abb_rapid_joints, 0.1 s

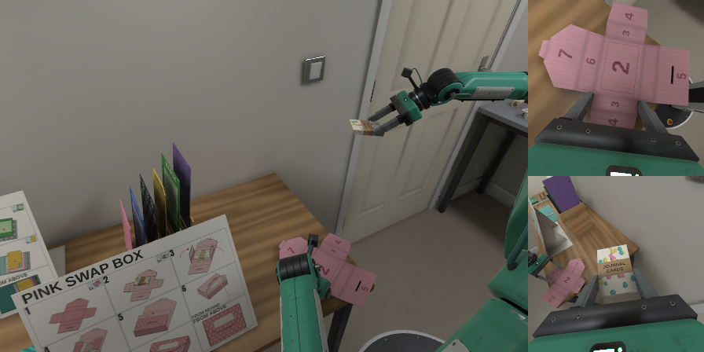R joints 23 69 -36 133 -126 45 19, 514 -234 305, 61 50 -62, 64 -77 0, 63. L joints 19 50 -55 109 -117 55 -40, 429 183 21, 7 -48 -87, -99 -14 0, 85. Torso joints 780. Base. Camera 203 619 781, 52 -58 -62, -75 -67 -1
T_ROB_R: MoveAbsJ [23.4,69.2,-35.6,133.4,-126.2,45.4,18.8], vmax, fine, tool0;
T_ROB_R: g_MoveTo 62.9;
T_ROB_L: MoveAbsJ [18.8,50.3,-55.0,108.9,-117.4,55.2,-40.4], vmax, fine, tool0;
T_ROB_L: g_MoveTo 85.1;
Set_torso [780.1];
Set_base [0.0,0.0,0.0];

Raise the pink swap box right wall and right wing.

T_ROB_R: MoveAbsJ [23.4,69.2,-35.6,133.4,-126.2,45.2,18.8], vmax, fine, tool0;
T_ROB_R: g_MoveTo 49.6;
T_ROB_L: MoveAbsJ [22.4,47.4,-57.7,110.6,-126.2,65.7,-31.8], vmax, fine, tool0;
T_ROB_L: g_MoveTo 81.2;
Set_base [-0.1,0.1,0.0];
